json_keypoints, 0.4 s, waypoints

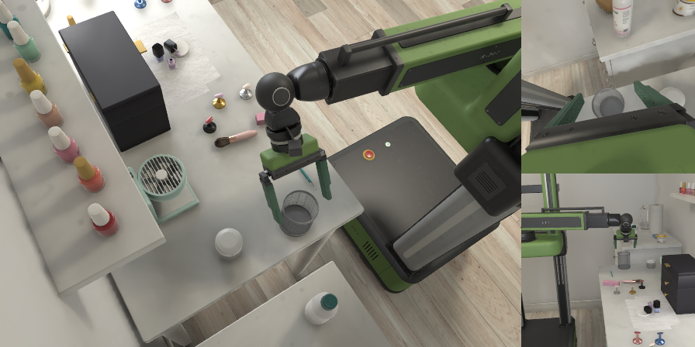R 7 618 143, -63 5 -77, 7 100 0, 110. Camera -209 923 1005, 34 -28 -90, -53 -85 7
{"arm": {"points": [83.2, 612.8, 235.2, 2.4, 553.5, 142.5, 11.6, 683.1, 142.7]}}

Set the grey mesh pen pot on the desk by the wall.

{"arm": {"points": [82.8, 606.7, 151.5, 1.9, 547.4, 58.9, 11.6, 677.0, 58.7]}}
